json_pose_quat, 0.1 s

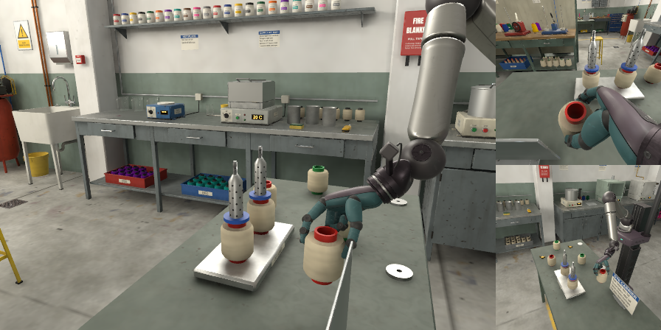R 509 331 133, 17 59 -79, 96 -27 0, 65, tips 15 7 124, 24 88 125, 6 87 125, -10 42 56, -22 42 51. Base. Camera 399 922 456, 40 -88 -28, -91 -41 -1
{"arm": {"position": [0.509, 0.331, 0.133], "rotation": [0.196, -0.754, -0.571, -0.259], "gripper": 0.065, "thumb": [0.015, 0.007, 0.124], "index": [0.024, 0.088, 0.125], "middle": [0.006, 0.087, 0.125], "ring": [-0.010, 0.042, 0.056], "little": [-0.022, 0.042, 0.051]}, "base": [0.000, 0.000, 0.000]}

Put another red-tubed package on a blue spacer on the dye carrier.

{"arm": {"position": [0.539, 0.324, 0.190], "rotation": [0.207, -0.729, -0.603, -0.250], "gripper": 0.051, "thumb": [0.016, 0.030, 0.122], "index": [0.023, 0.076, 0.125], "middle": [0.006, 0.076, 0.124], "ring": [-0.010, 0.042, 0.057]}}
